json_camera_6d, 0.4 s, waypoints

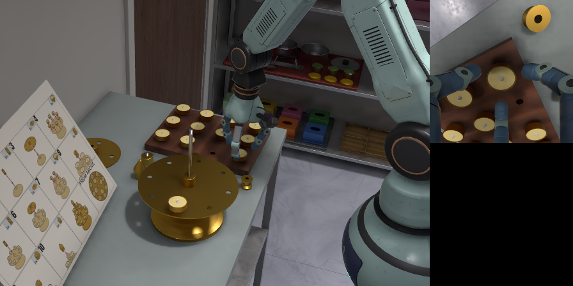R 64 8 1469, -6 82 56, -98 7 -21, 55, tips 0 -35 147, 31 18 147, -31 18 147. Base. Camera 901, 6 -82 -57
{"arm": {"position": [0.064, 0.008, 1.469], "rotation": [0.209, 0.563, -0.799, -0.976, 0.069, -0.207], "gripper": 0.055, "thumb": [0.000, -0.035, 0.147], "index": [0.031, 0.018, 0.147], "middle": [-0.031, 0.018, 0.147]}, "base": [0.000, 0.000, 0.000]}

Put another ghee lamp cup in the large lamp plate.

{"arm": {"position": [0.063, 0.023, 1.479], "rotation": [0.210, 0.564, -0.799, -0.976, 0.069, -0.208], "gripper": 0.039, "thumb": [0.000, -0.027, 0.147], "index": [0.023, 0.013, 0.147], "middle": [-0.023, 0.013, 0.147]}, "base": [0.000, 0.000, 0.000]}
